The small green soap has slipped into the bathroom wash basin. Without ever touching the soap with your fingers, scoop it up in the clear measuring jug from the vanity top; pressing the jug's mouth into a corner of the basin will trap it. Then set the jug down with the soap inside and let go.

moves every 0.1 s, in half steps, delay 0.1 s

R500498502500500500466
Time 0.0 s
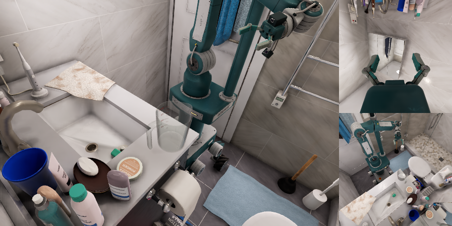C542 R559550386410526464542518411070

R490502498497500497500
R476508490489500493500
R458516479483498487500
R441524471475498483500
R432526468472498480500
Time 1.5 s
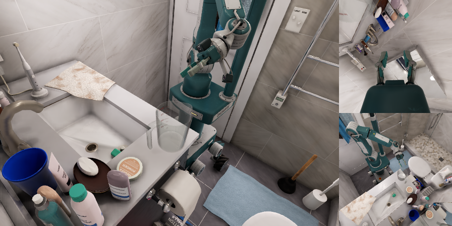C542 R515569364430537439534443425036

R444526486480498466500
R445526488482498466500
R449526491484500467500
R451522491484500467500
R453522492484500467500
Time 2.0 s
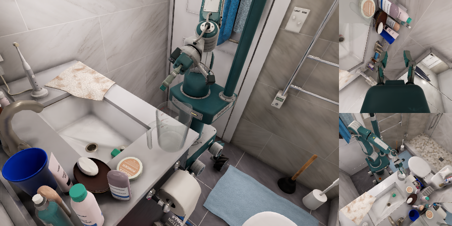C542 R500577360443547432513424437036

R456522493484500465500
R460520496486500465500
R462520496486500465500
R464520497486500465500
R466520497488500466500
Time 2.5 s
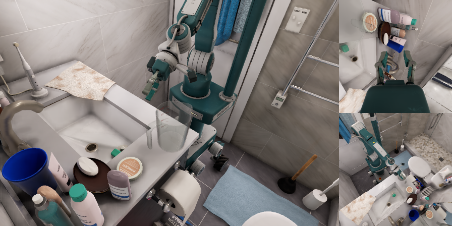C542 R489583357460554425486416447036

R468520498491500465500
R471522499491498463500
R475524502491498463500
R479524503492498465500
R483526502494498466500
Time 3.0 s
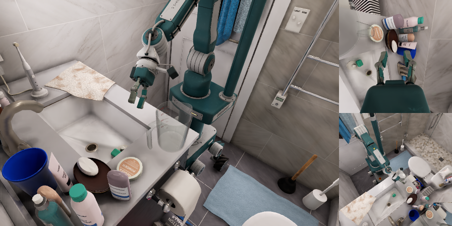C542 R481590356481557420458422454036

R487526501497496464500
R491528504497496462500
R493528504499496463500
R497528503501494463500
R501530504501494463500
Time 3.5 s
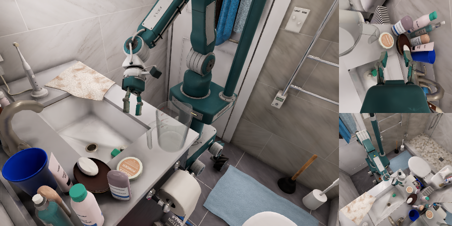C542 R479599357504559419435440453036

R503530505503494464500
R505528505503494464500
R507528506505494464500
R509528506507492465500
R511528507507492465500
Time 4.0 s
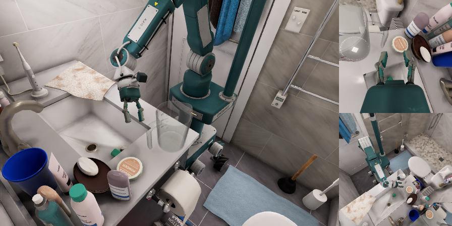C542 R480608357529557423422468447036

R513526507507492465500
R513524505508492467500
R513520505507492473500
R509514504505494479500
R505506505503496486500
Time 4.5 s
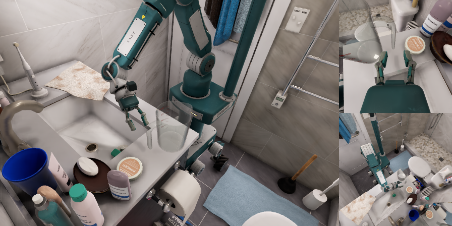C542 R483615358550551430420496440036

hold
hold
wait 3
R501494502
hold
hold
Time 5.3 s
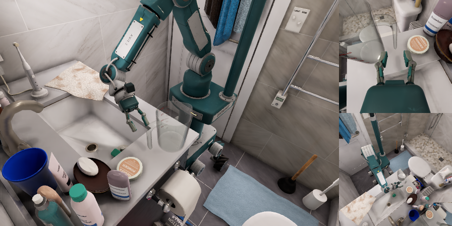C542 R483616359553550431421500439036

R502498500
R509504496
R518514488
R526522478500498502500
R531526469
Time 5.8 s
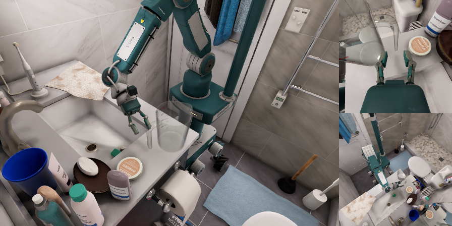C542 R486618357553550431421500439035

R531526469
R526522470500500500500
R520516478
R512508486
R505502495
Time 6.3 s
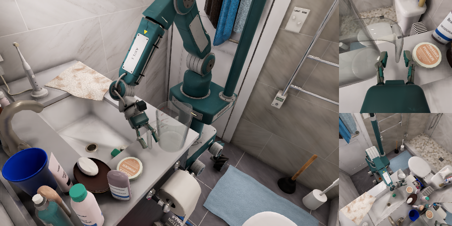C542 R493624349553550432422499438036

hold
hold
R501496504500500500464
hold
hold
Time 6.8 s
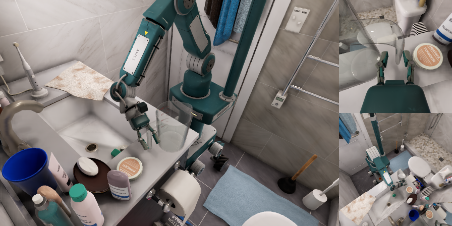C542 R493625348553550432422499438027

hold
R500498502
hold
hold
hold
R497484503
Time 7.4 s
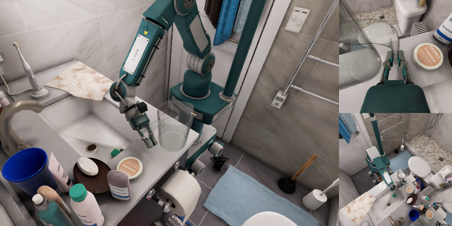C542 R493625348554550432422500438009

R490468506500502506500
R471452515503504513500
R454444525505508520500
R440444532508512527500
R433452535509514531500
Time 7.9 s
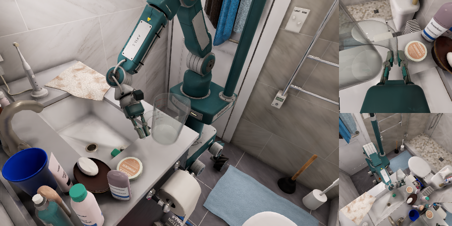C542 R486615352544558431419491442008

R431460536508514533500
R431466536509514531500
R433472535509516531500
R436478533508516533500
R439486530510516532500
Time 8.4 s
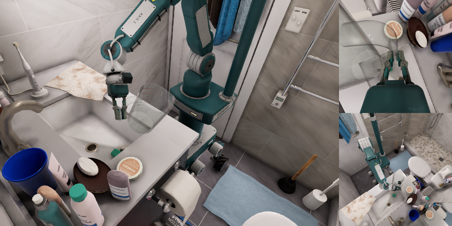C542 R467606360514572432418470451008

R439494528510516532500
R440502526509516531500
R442510524509518531500
R445518521510518532500
R447522520510516532500
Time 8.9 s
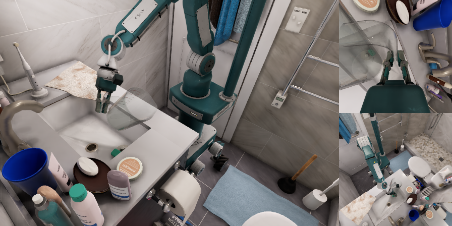C542 R450607367481576438424449460008

R449526520510516532500
R449528520513516530500
R452530519513516530500
R454532519513516530500
R455534522513518530500
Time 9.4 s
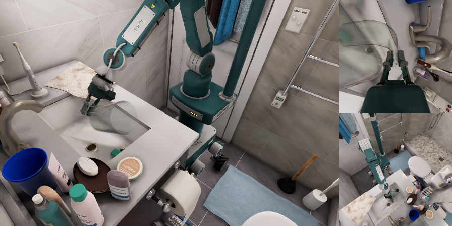C542 R435615371450572451436432464008

R455534522513518530500
R455534522513518530500
R458534520513518528500
R460534519515518529500
R462534519515518531500
